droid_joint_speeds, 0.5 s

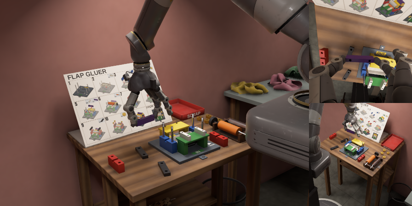R joints -24 46 -24 93 8 53 65, 652 62 124, 1 -2 -100, 3 -100 2, 79, tips 0 -54 176, 30 99 175, 0 48 178, -30 99 175. Torso joints 797. Base. Camera -238 735 547, 74 -60 -32, -64 -77 -4

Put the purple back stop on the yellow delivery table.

[0.28, -0.04, -0.05, 0.16, 0.11, -0.10, -0.11, 0.58, 0.000, 0.000, 0.000, 0.000, -0.005, 0.002, 0.000, 0.000, 0.000, 0.000, -0.004, 0.001, 0.000, 0.000, 0.000, 0.000]
